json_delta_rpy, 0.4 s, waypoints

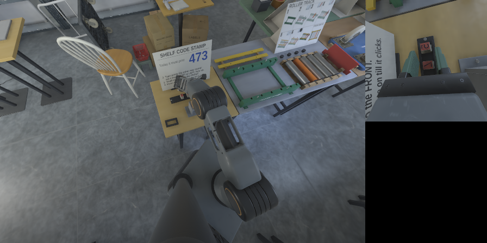R 470 417 846, 67 -46 -58, -57 -82 1, 38. Base. Camera -16 202 1525, 29 23 -93, 62 -78 0

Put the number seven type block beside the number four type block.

{"arm": {"position": {"x": -0.2, "y": -0.2, "z": -1.8}, "grip": 0.13}}
